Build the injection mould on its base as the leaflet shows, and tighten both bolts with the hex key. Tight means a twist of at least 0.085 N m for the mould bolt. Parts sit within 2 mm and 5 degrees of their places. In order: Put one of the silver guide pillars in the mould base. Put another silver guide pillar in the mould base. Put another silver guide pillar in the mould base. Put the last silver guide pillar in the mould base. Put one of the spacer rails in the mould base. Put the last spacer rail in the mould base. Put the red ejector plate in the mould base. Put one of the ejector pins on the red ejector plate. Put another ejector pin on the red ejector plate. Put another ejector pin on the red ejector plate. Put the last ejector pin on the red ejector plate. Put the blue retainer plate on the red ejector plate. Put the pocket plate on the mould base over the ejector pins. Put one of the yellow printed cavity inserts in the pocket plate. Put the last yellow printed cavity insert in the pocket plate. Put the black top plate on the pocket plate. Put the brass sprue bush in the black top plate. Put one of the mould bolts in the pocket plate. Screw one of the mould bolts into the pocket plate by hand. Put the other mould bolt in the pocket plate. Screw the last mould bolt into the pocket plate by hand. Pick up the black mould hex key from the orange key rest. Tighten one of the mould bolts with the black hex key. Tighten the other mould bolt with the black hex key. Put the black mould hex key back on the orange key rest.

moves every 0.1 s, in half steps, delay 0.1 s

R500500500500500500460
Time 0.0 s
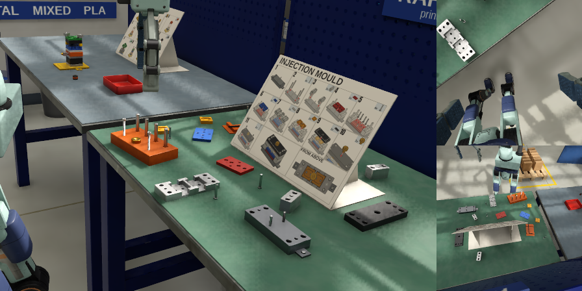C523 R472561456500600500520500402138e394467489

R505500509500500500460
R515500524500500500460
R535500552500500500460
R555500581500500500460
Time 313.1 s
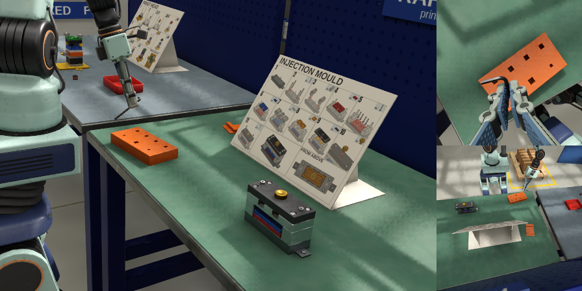C523 R449608571523597488537480410005e422480519

R517502508493488555500
R517502508495488553500
R515500506494488549500
R511500505497492537500
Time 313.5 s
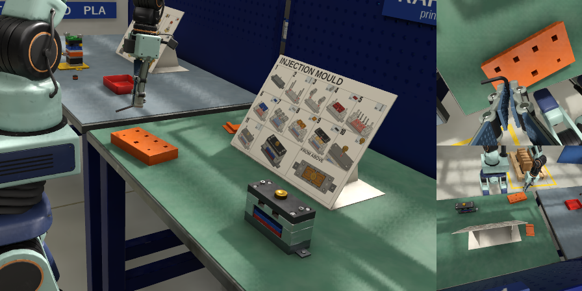C523 R453608573485597483552493415005e442487521

R506502501499496522500
R502500500499498510500
hold
hold
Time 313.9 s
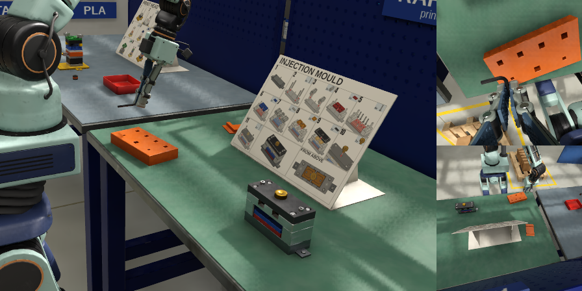C523 R454608573470594482555501416005e448490522

hold
hold
B501500500
B508500500
B522500500
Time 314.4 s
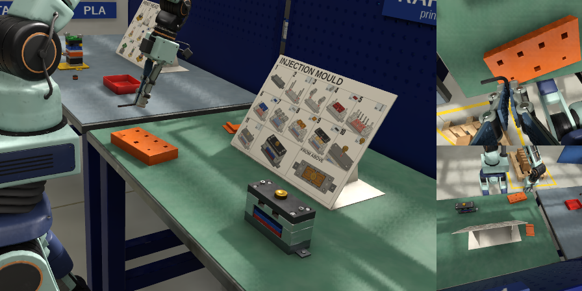C523 R455608574471594482555501416005e449490523

B537499501
R504504501498500502500 B549499501
B556499501
B557499501
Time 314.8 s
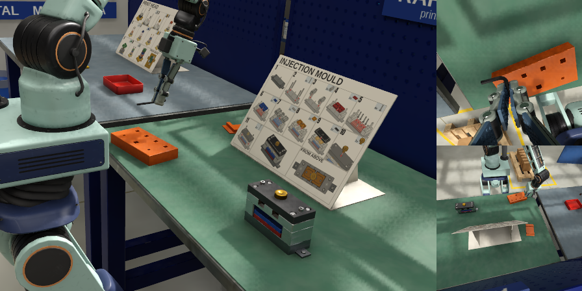C523 R472609584470594481555501416005e465490533

B552499501
B544500501
B532500501
R498498500 B518500501
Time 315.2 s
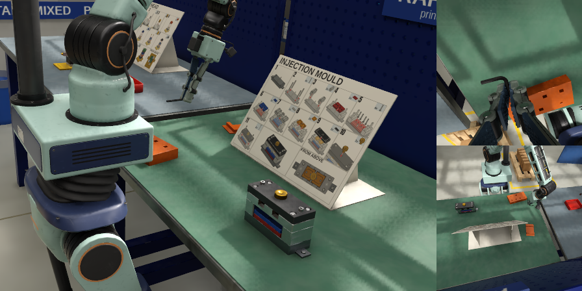C523 R489609595470593481555501417005e482490544

hold
hold
hold
hold
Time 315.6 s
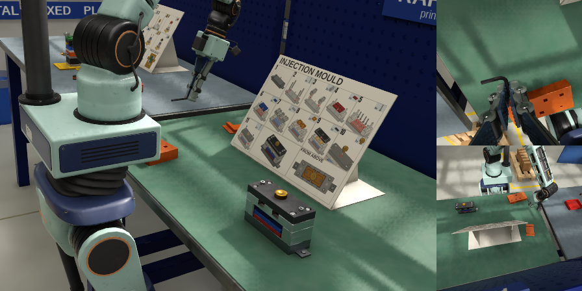C523 R489608596471594481555501417005e483490544

hold
hold
R510500515500502500500
R525500535500504500500
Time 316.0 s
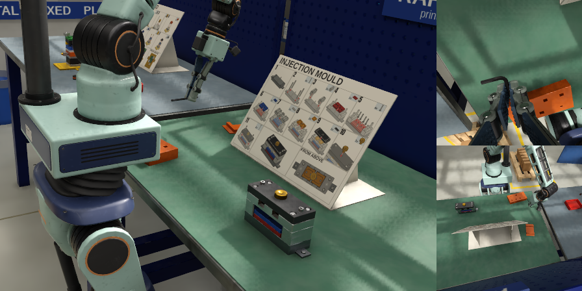C523 R490608597470594481555501416005e484491545

R545500565500508500500
R564498588500510500500
R581492594500512500500
R592490587502514500500
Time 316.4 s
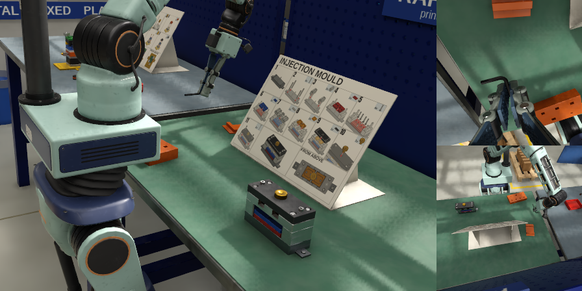C523 R504607614469593482549500413005e490505555

R595500560502514498500
R593516534502514498500
R588546496502514500500
R580572465502512500500
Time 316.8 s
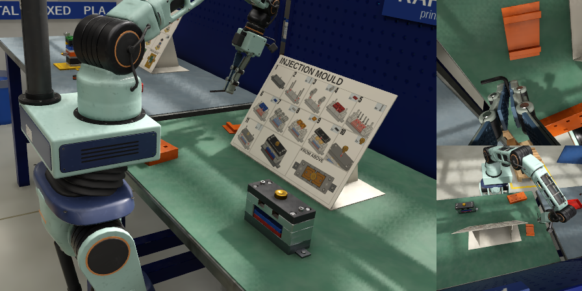C523 R523611621468593486540500408005e499524560

R566582453500510500500
R553578459500508498500
R533558475500506498500
R517536488
